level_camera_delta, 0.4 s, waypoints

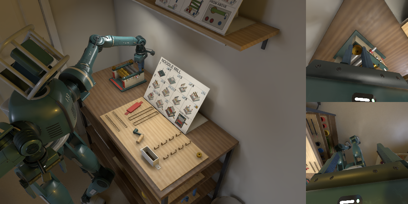R -358 740 443, 0 100 0, -62 0 -79, 110. L -85 936 1445, 0 100 0, -43 0 -90, 26. Base. Camera 1854, 0 65 76, 100 0 0

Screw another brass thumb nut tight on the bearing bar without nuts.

R500500500 L500501501500586501497 B500500500
